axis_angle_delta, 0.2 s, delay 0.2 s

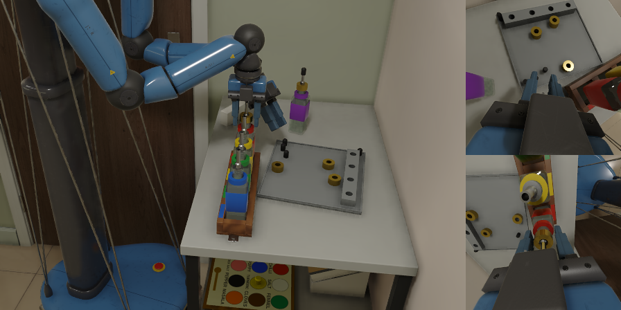R 431 58 162, 0 0 -100, -97 -23 0, 45. L 490 183 97, 61 -27 -74, -41 -91 0, 26. Base. Camera 771 -1067 807, -26 80 -54, 94 33 2

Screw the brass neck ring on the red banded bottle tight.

right position: 0.0 0.0 0.0; rotation: 0.00 0.00 1.00 49.4
left position: 0.0 0.0 0.0
base: 0.0 0.0 0.0
